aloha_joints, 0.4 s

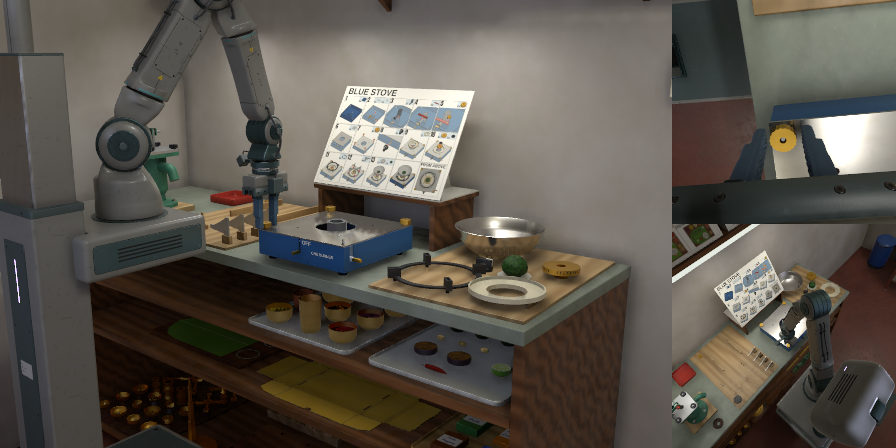R joints 36 25 18 139 -24 19 -87, 368 -112 90, -1 0 -100, 100 1 -1, 35. Torso joints 516. Base. Camera -855 -1404 508, 73 64 -23, 66 -75 0
[0.627, 0.443, 0.312, 2.420, -0.424, 0.333, -1.520, 0.32, 0.516, 0.000, 0.000, 0.000]

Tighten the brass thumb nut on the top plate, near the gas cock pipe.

[0.743, 0.462, 0.438, 2.423, -0.575, 0.351, -1.913, 0.00, 0.517, 0.000, 0.000, 0.000]
